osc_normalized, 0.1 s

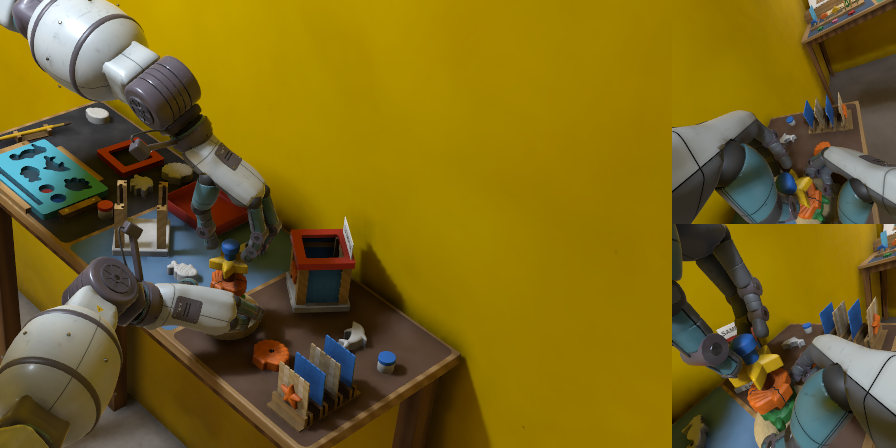R 627 70 33, 51 61 -60, 76 -65 -1, 49, tips 23 10 153, 22 105 155, 8 54 93. L 630 77 150, 1 0 -100, -84 55 -1, 38, tips 22 -29 153, 34 -87 154, 9 -87 154. Base. Camera 205 -1217 1166, 34 74 -58, 93 -35 10

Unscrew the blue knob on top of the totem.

[-0.001, 0.000, -0.005, 0.000, 0.000, 0.000, 0.24, 0.000, 0.000, 0.000, 0.000, 0.000, 0.000, 0.000, 0.000, 0.000, 0.000, 0.000, 0.000, 0.000, 0.000, 0.000, 0.44, 0.000, -0.017, 0.000, 0.000, 0.014, -0.002, 0.000, 0.016, 0.000, 0.000, 0.000, 0.000]
